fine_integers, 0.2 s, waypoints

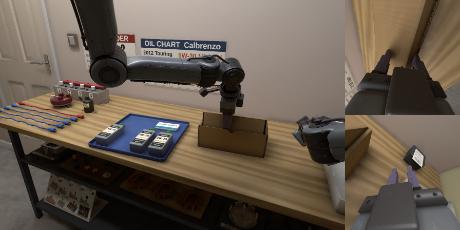R 426 -262 126, 91 -13 -38, 19 -70 69, 28. L 432 1 128, 41 0 -91, -91 0 -41, 61. Base. Camera -361 -62 468, 87 31 -39, 34 -94 0
42586,-26224,12602,21098,7755,13185,2758,43248,103,12821,-19862,19933,-4210,6129,0,0,0

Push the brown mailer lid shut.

44442,-28398,12000,20061,8940,12198,2758,43021,370,12488,-20890,20806,-2542,6074,0,11,0
